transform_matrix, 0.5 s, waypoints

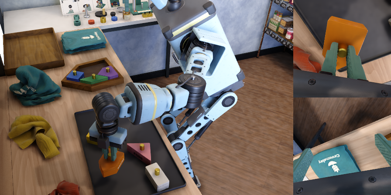R 324 -286 261, 0 0 -100, 0 100 0, 110. L 489 658 112, 0 0 -100, -87 50 0, 16. Base. Camera 495 1389 909, -14 -78 -61, -99 17 1
right matrix: -1.000 0.000 0.001 0.324 0.000 1.000 -0.001 -0.286 -0.001 -0.001 -1.000 0.261; gripper: 0.110
left matrix: -0.497 -0.868 0.002 0.489 -0.868 0.497 0.001 0.658 -0.002 -0.001 -1.000 0.112; gripper: 0.016
base: 0.000 0.000 0.000

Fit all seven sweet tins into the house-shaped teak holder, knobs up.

right matrix: -1.000 0.000 0.001 0.324 0.000 1.000 0.000 -0.286 -0.001 0.000 -1.000 0.261
left matrix: 0.039 -0.999 0.001 0.503 -0.999 -0.039 -0.004 0.539 0.004 -0.001 -1.000 0.141; gripper: 0.013
